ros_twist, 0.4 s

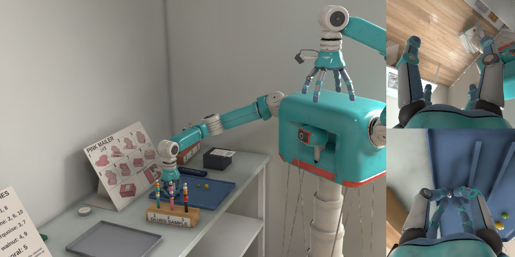R 549 -407 847, 0 0 -100, -97 23 0, 19, tips 0 -16 123, 16 0 123, 0 16 123, -16 0 123. L 402 290 1399, 1 0 -100, 25 -97 1, 126, tips 0 73 123, 73 0 123, 0 -73 123, -73 0 123. Base. Camera 1399 1105 1713, -52 -80 -31, -83 55 -4

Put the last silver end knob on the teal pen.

right_twist: {linear: {x: 0.001, y: 0.000, z: -0.024}, angular: {x: 0.00, y: 0.00, z: 0.02}}
right_gripper: {position: 0.009}
right_thumb: {thumb_x: 0.000, thumb_y: 0.010, thumb_z: 0.000}
right_index: {index_x: -0.012, index_y: 0.000, index_z: 0.000}
right_middle: {middle_x: 0.000, middle_y: -0.012, middle_z: 0.000}
right_ring: {ring_x: 0.010, ring_y: 0.000, ring_z: 0.000}
left_twist: {linear: {x: 0.000, y: 0.000, z: 0.000}, angular: {x: 0.00, y: 0.00, z: 0.00}}
left_gripper: {position: 0.126}
left_thumb: {thumb_x: 0.000, thumb_y: 0.000, thumb_z: 0.000}
left_index: {index_x: 0.000, index_y: 0.000, index_z: 0.000}
left_middle: {middle_x: 0.000, middle_y: 0.000, middle_z: 0.000}
left_ring: {ring_x: 0.000, ring_y: 0.000, ring_z: 0.000}
cmd_vel: {linear: {x: 0.000, y: 0.000}, angular: {z: 0.000}}
